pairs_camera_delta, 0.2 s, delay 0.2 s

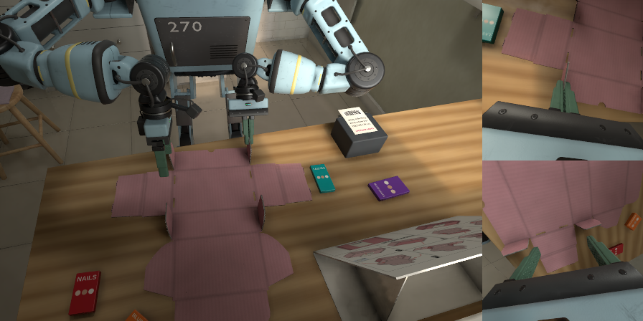R -185 -1 713, 0 84 55, 13 54 -83, 91. L 23 -61 866, 4 96 28, -99 7 -10, 2. Base. Camera 683, 3 -64 -77

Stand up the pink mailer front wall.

R: position x=+0 y=+0 z=-1 | L: position x=+3 y=+7 z=-18 rotation rx=+16.0 ry=-1.1 rz=+1.5 grip=-2 | base forward=+0 left=+0 turn_left=+0.0
